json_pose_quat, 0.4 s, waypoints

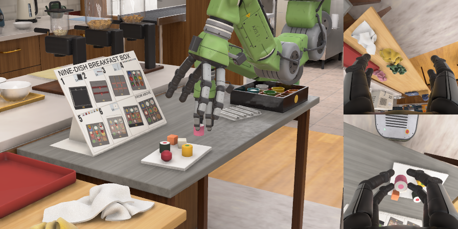R 377 72 94, 1 0 -100, -11 99 0, 25, tips 18 -20 147, 18 21 147, -18 23 147, -18 -23 147. L 254 634 322, 27 26 -93, -69 72 0, 126, tips 18 74 147, 18 -74 147, -18 -74 147, -18 74 147. Base. Camera -78 1765 642, 30 -91 -28, -95 -32 0
{"right": {"position": [0.377, 0.072, 0.094], "rotation": [0.004, -0.057, 0.998, 0.002], "gripper": 0.025, "thumb": [0.018, -0.020, 0.147], "index": [0.018, 0.021, 0.147], "middle": [-0.018, 0.023, 0.147], "ring": [-0.018, -0.023, 0.147]}, "left": {"position": [0.254, 0.634, 0.322], "rotation": [0.178, -0.368, 0.910, 0.070], "gripper": 0.126, "thumb": [0.018, 0.074, 0.147], "index": [0.018, -0.074, 0.147], "middle": [-0.018, -0.074, 0.147], "ring": [-0.018, 0.074, 0.147]}, "base": [0.000, 0.000, 0.000]}

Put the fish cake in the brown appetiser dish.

{"right": {"position": [0.417, -0.009, 0.121], "rotation": [0.001, 0.114, 0.993, -0.001], "gripper": 0.026, "thumb": [0.018, -0.021, 0.147], "middle": [-0.018, 0.016, 0.146], "ring": [-0.018, -0.017, 0.146]}, "left": {"position": [0.254, 0.633, 0.322]}}
